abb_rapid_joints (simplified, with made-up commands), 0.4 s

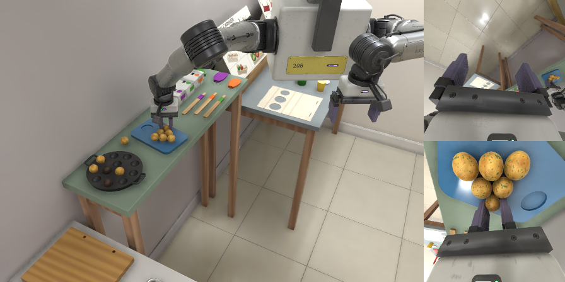R joints 113 21 121 131 -82 -47 30, 175 -541 967, 0 0 -100, 2 -100 0, 24. L joints 114 14 -97 90 114 -89 75, 493 -12 1230, 0 0 -100, 0 -100 0, 94. Torso joints 549. Base. Camera 1282 -386 1793, -77 1 -63, 1 100 0
T_ROB_R: MoveAbsJ [113.1,21.0,120.6,130.6,-81.8,-46.8,29.9], v10, fine, tool0;
T_ROB_R: g_MoveTo 24.0;
T_ROB_L: MoveAbsJ [114.4,13.9,-97.4,90.4,113.6,-88.8,74.7], v10, fine, tool0;
T_ROB_L: g_MoveTo 94.0;
Set_torso [549.5];
Set_base [0.0,0.0,0.0];

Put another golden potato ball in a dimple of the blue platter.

T_ROB_R: MoveAbsJ [113.0,21.1,120.7,130.5,-81.7,-46.8,29.9], v10, fine, tool0;
T_ROB_R: g_MoveTo 37.0;
